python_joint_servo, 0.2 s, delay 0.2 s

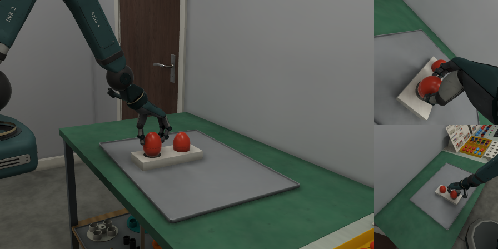R joints 7 18 135 -10 0, 505 -43 84, 0 0 -100, 99 -13 0, 49, tips 15 13 124, 24 77 125, 6 77 125. Torso joints 599. Base. Camera -111 -878 440, 65 71 -28, 75 -67 3
arm.servo_j([0.131, 0.320, 2.359, -0.181, 0.004])
arm.gripper.move(0.049)
arm.move_thumb(0.015, 0.013, 0.124)
arm.move_index(0.024, 0.077, 0.125)
arm.move_middle(0.006, 0.077, 0.125)
torso.move(0.599)
base.move(0.000, 0.000, 0.000)

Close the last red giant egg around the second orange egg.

arm.servo_j([0.130, 0.365, 2.360, -0.230, -0.002])
arm.gripper.move(0.034)
arm.move_thumb(0.018, 0.041, 0.118)
arm.move_index(0.022, 0.065, 0.123)
arm.move_middle(0.006, 0.065, 0.121)
